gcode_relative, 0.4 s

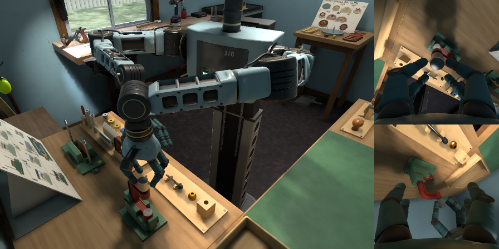R 479 -36 194, 37 52 -77, -44 83 35, 112, tips 19 -66 131, 19 66 131, -19 66 131, -19 -66 131. L 561 36 192, 0 0 -100, 37 -93 0, 33, tips 19 24 131, 19 -24 131, -19 -24 131, -19 24 131. Base. Camera 858 373 657, -67 -47 -57, -57 82 0

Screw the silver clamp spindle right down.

T2 G91 G1 X13.3 Y-7.5 Z0.3 A0.2 B0.0 C46.9 S32.4
